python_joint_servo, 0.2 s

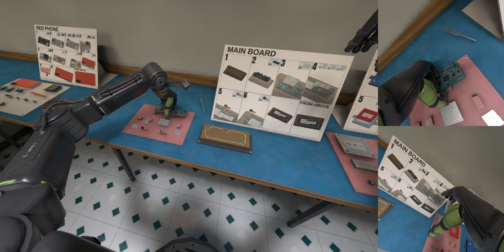R joints 113 43 -67 81 -102 101 -144, 534 -254 326, 0 0 -100, 100 0 0, 96, tips 15 -12 123, 21 106 124, 4 106 125, -13 107 122, -28 104 102. L joints 74 42 -66 83 60 -80 39, 590 247 7, -19 -1 -98, -98 -3 19, 23, tips 16 -21 106, 17 -73 107, 6 -44 69, -10 -41 61, -21 -40 55. Torso joints 230. Base. Head 16 44. Camera 101 22 443, 69 20 -70, 27 -96 0
right.servo_j([1.975, 0.744, -1.175, 1.422, -1.784, 1.768, -2.520])
right.gripper.move(0.096)
right.move_thumb(0.015, -0.012, 0.123)
right.move_index(0.021, 0.106, 0.124)
right.move_middle(0.004, 0.106, 0.125)
right.move_ring(-0.013, 0.107, 0.122)
right.move_little(-0.028, 0.104, 0.102)
left.servo_j([1.290, 0.738, -1.153, 1.453, 1.049, -1.403, 0.679])
left.gripper.move(0.023)
left.move_thumb(0.016, -0.021, 0.106)
left.move_index(0.017, -0.073, 0.107)
left.move_middle(0.006, -0.044, 0.069)
left.move_ring(-0.010, -0.041, 0.061)
left.move_little(-0.021, -0.040, 0.055)
torso.move(0.230)
base.move(0.000, 0.000, 0.000)
head.move(0.278, 0.769)

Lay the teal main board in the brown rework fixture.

right.servo_j([1.976, 0.745, -1.175, 1.423, -1.783, 1.769, -2.520])
left.servo_j([1.268, 0.780, -1.146, 1.541, 1.004, -1.367, 0.728])
left.gripper.move(0.007)
left.move_thumb(0.016, -0.023, 0.105)
left.move_index(0.018, -0.068, 0.106)
left.move_middle(0.006, -0.044, 0.068)
left.move_ring(-0.010, -0.041, 0.060)
